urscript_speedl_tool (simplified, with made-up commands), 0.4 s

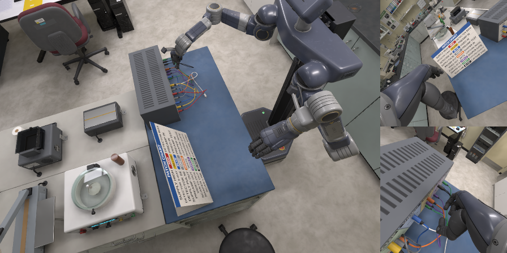R -213 971 929, -13 96 -24, -39 17 90, 11, tips 17 28 107, 17 66 108, 7 43 74, -10 41 66, -21 39 60. L 188 733 295, 0 100 0, 97 0 26, 96, tips 15 12 123, 21 -106 124, 4 -106 125, -13 -107 122, -28 -104 102. Base. Camera 1994, -11 88 46, 99 12 0

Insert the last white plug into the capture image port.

right: speedl(in_tool([-0.090, -0.132, 0.006, 0.14, -0.13, -1.29]), a=5)
right: rq_move(223)
right: set_thumb([0.000, 0.000, 0.000])
right: set_index([0.000, 0.000, 0.000])
right: set_middle([0.000, 0.000, 0.000])
right: set_ring([0.000, 0.000, 0.000])
right: set_little([0.000, 0.000, 0.000])
left: speedl(in_tool([0.000, 0.000, 0.000, 0.00, 0.00, 0.00]), a=5)
left: rq_move(0)
left: set_thumb([0.000, 0.000, 0.000])
left: set_index([0.000, 0.000, 0.000])
left: set_middle([0.000, 0.000, 0.000])
left: set_ring([0.000, 0.000, 0.000])
left: set_little([0.000, 0.000, 0.000])
set_base([0.000, 0.000, 0.000])
